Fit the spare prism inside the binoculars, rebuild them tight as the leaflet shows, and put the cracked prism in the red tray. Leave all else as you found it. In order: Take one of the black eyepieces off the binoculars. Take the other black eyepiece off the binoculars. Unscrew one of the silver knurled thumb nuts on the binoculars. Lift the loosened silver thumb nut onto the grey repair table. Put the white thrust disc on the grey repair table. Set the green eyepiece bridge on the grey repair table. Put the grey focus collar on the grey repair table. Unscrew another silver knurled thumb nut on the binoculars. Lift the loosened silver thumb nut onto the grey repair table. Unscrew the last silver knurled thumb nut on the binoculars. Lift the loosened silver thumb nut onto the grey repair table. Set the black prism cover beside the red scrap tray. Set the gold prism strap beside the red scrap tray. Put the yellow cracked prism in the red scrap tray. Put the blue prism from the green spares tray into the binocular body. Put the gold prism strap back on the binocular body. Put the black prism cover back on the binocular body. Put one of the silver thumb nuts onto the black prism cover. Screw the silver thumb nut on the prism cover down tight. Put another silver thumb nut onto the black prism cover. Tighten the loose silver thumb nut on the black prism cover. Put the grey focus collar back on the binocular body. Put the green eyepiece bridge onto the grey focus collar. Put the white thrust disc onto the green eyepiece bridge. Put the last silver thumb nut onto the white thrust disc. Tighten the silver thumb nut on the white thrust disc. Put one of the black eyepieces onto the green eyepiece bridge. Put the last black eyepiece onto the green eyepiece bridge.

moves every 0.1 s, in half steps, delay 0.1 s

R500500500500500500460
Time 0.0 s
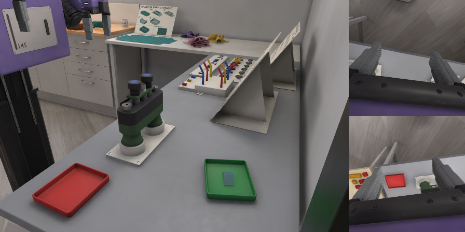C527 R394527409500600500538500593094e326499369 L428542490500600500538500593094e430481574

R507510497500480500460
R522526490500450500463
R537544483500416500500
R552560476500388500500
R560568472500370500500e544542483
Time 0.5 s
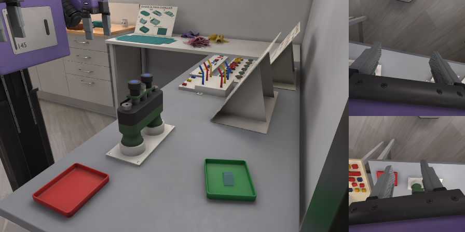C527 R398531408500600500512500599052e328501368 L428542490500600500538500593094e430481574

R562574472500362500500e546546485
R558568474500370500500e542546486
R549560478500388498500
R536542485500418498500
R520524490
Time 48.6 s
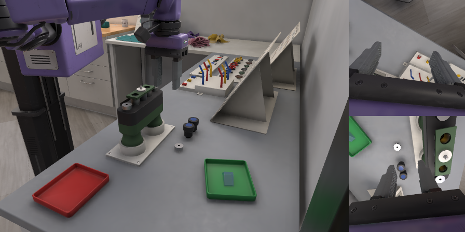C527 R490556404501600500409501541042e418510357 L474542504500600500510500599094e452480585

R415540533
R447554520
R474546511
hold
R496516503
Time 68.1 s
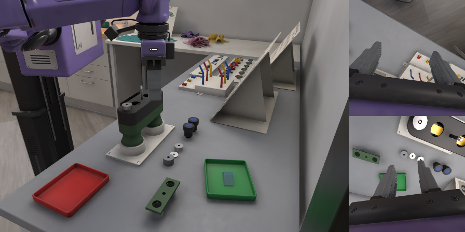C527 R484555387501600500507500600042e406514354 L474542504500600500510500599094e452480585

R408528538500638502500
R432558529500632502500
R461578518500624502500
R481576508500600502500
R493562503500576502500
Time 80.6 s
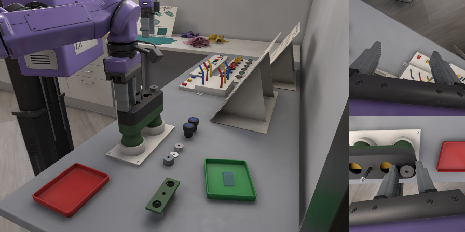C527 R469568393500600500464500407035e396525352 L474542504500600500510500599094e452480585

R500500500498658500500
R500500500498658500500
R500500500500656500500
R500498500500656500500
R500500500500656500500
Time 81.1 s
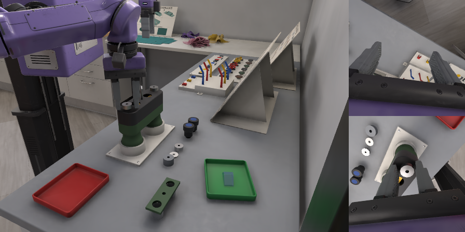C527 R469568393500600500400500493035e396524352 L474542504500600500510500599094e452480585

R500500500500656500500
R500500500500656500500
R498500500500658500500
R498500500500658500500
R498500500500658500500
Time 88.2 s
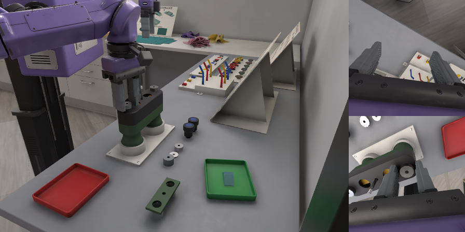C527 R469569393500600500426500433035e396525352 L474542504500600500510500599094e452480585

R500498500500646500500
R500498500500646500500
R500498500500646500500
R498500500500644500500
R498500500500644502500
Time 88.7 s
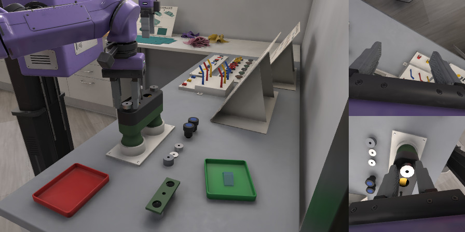C527 R469568393500600500401500513035e396525352 L474542504500600500510500599094e452480585

R498500500500644502500
R500500500500646502500
R500500500500646500500
R500500500500646500500
R500500500500636500500
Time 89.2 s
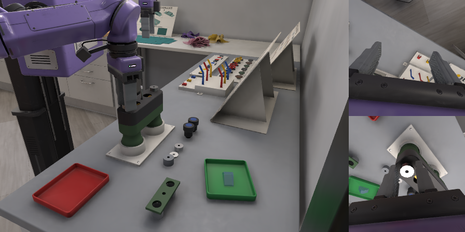C527 R469568393500600500453500588035e396525352 L474542504500600500510500599094e452480585

R500500500500598500500
R500500500500558500500
hold
hold
hold
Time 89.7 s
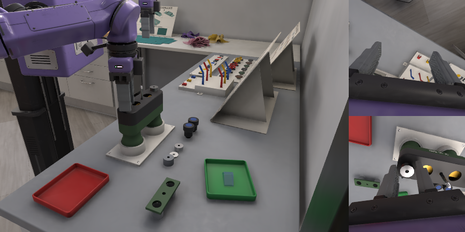C527 R469568393500600500503500600035e396525352 L474542504500600500510500599094e452480585

hold
R500500500500500500486
hold
hold
R500500500
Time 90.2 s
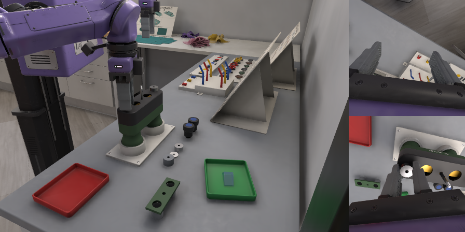C527 R469568393500600500504500600025e396525352 L474542504500600500510500599094e452480585

R500500500500498500500
R500500500500472500494
R500500500500430500500
R500500500500392500500
R500500500500368500500
R500500500500358500500
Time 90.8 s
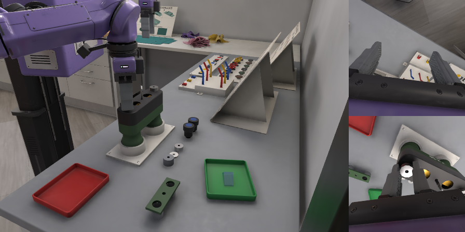C527 R469568393500600500461500592025e396525352 L474542504500600500510500599094e452480585

R500500500500354500500
R500500500500352500500
R500500500500350500500
R500500500500350500500
R500500500500352500500
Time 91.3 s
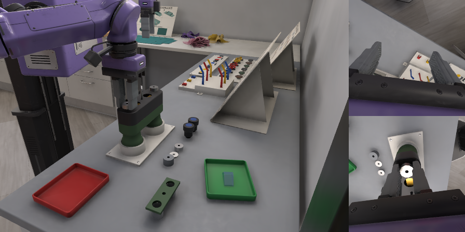C527 R469568393500600500405500530025e396525352 L474542504500600500510500599094e452480585

R500500500500352500500
R500500500500352500500
R500500500500352500500
R500500500500352500500
R500500500500352500500
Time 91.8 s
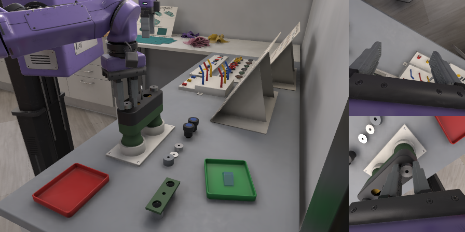C527 R469568393500600500428500431025e396524352 L474542504500600500510500599094e452480585

R500500500500350500500
R500500500500350500500
R500498500500352500500
R500498500500352500500
R500498500500352500500
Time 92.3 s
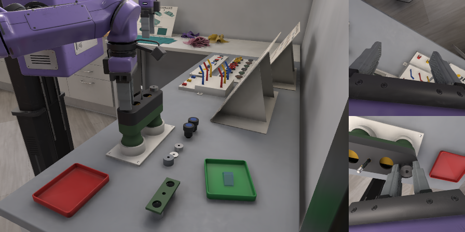C527 R469568393500600500507500400025e397524352 L474542504500600500510500599094e452480585

R500496500502378500500
R500494500502420500500
R500488500
R500480500
R500480500
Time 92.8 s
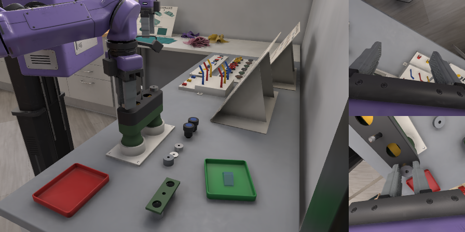C527 R469567393500600500565500424025e396524352 L474542504500600500510500599094e452480585

hold
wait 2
R500498500
hold
hold
R500486500500520500500
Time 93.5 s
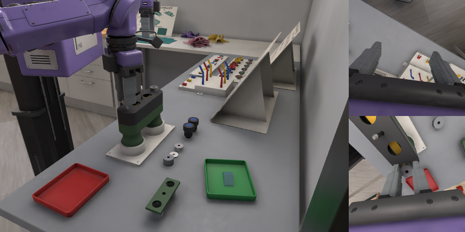C527 R469565393500600500566500424025e397524352 L474542504500600500510500599094e452480585

R500464500500552500500
R511446492498588500500
R524438479498616500500
R542448465498632500500
R558466452500640500500
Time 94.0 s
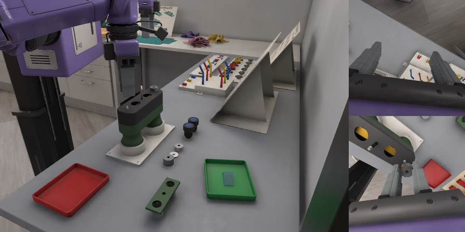C527 R471558391500600500527500404025e398521353 L474542504500600500510500599094e452480585

R569488444500644500500
R572506439500646500500e536460509
R572524441498646500500
R567540444498646498500
R558556452498644498500
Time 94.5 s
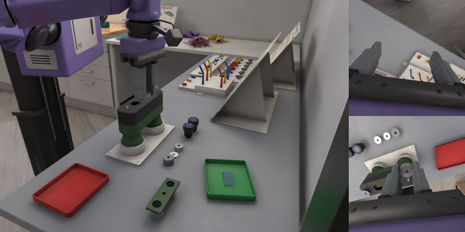C527 R485557380499600501430500428025e406510355 L474542504500600500510500599094e452480585

R547570458498644498500
R535582469498644498500
R524590477498646498500e521500504
R514598487498628498500
R507606495500598498500
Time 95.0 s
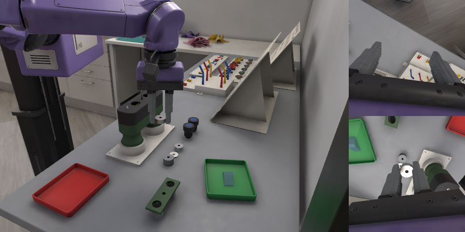C527 R492570374499600500400499506025e410508356 L474542504500600500510500599094e452480585

R502612498500562498500
R500620500500534498500
R498620500
R498616502
R498600502
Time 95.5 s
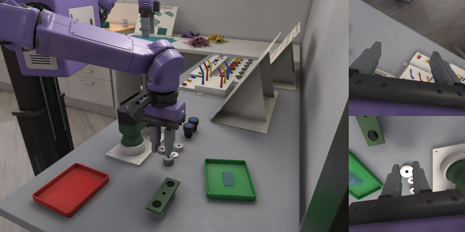C527 R492592374499600500409500541025e414510356 L474542504500600500510500599094e452480585

R498576502e521520502
R496550501
hold
R498512500
hold
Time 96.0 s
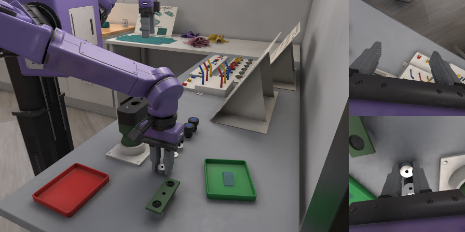C527 R492604374500600500409500541025e418513357 L474542504500600500510500599094e452480585

hold
hold
R500500502500500500518
hold
hold
R500500500
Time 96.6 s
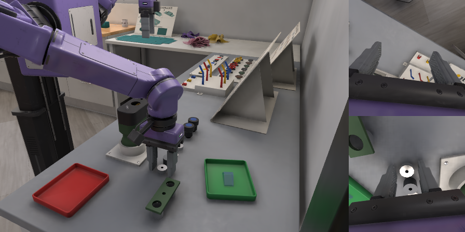C527 R492604374500600500409500541043e418513357 L474542504500600500510500599094e452480585

R500494500
R500476500
R500450500
R500416500
R500386500
R500366500500510500500
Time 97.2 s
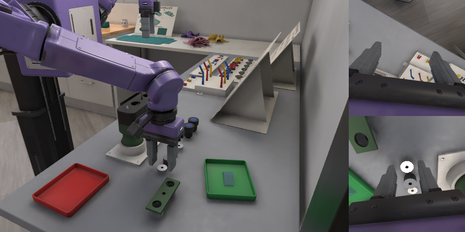C527 R492596374500600500409500541043e415511356 L474542504500600500510500599094e452480585

R498356502500522502500e471472499
R498352509500546502500e478464504
R496354519500568502500e483454509
R494362542500584502500e491438518
R489378569500592502500e497426525
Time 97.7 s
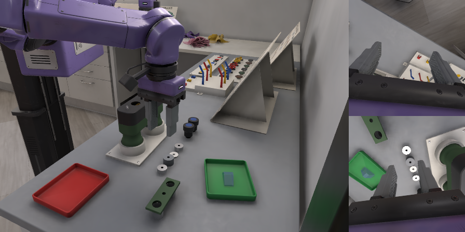C527 R492572375501600500418500557043e411506356 L474542504500600500510500599094e452480585

R485406601500596502500e506420533
R479434624500596502500
R476464639500598502500
R475482645500598502500
R476494647500598500500e527412566
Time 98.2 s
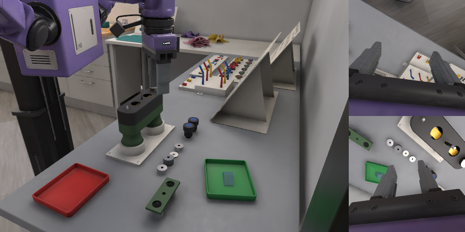C527 R489554392500600500465500594043e411492362 L474542504500600500510500599094e452480585

R476502647502596500500e531416574
R476516641502594500500e536424579
R478534627502590500500e538432580
R483560591502584500500e542452569
R490580555502576500500e541472553
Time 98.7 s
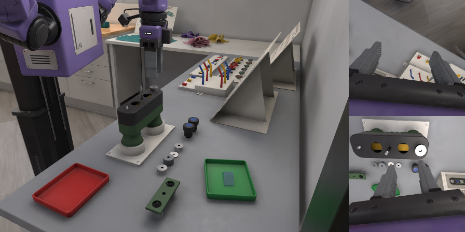C527 R485556421500600499532501595043e419474379 L474542504500600500510500599094e452480585

R495580525502562500500
R498566509502546500500
R498542502502528500500
hold
hold
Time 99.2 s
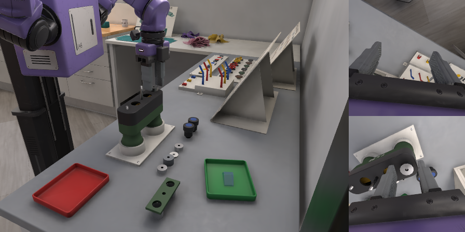C527 R484568426500600500561501579043e424472384 L474542504500600500510500599094e452480585

hold
hold
R500500500500500500475
hold
hold
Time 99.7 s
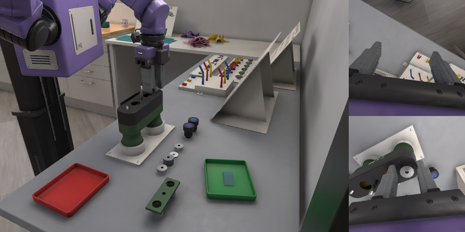C527 R484569426500600500563500578025e424472385 L474542504500600500510500599094e452480585

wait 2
R500500500500472500490
R500500500500426500500e505532464
R500500500500384500500
R500500500500358500500e509560439
R500500500500348500500
